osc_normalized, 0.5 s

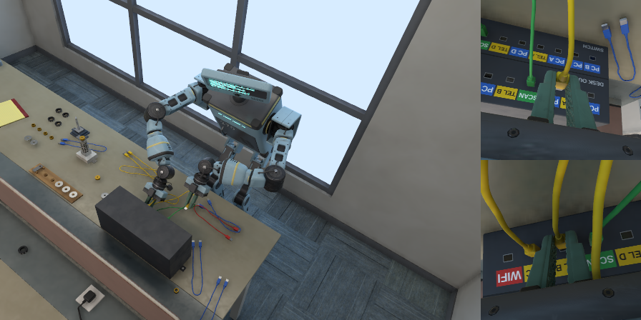R 705 -109 53, 71 0 -71, 0 100 -1, 13. L 625 93 180, 59 0 -81, 1 100 0, 13. Base. Camera 1417 703 1568, -62 -30 -72, -55 83 12

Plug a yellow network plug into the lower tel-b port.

[0.148, -0.003, -0.021, 0.008, -0.038, 0.003, 1.00, 0.000, 0.000, 0.000, 0.000, 0.000, 0.000, 1.00, -0.002, 0.001, 0.000]
